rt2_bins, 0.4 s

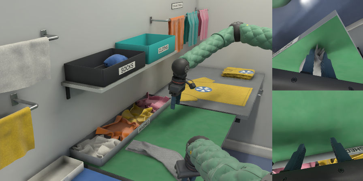R 687 -144 103, 9 0 -100, 0 100 0, 60. L 459 316 15, 27 -33 -91, 78 63 0, 16. Base. Camera 206 1148 684, 46 -82 -34, -88 -48 -1

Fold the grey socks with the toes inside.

0 128 128 128 128 128 128 116 128 127 130 131 131 128 233 128 128 128
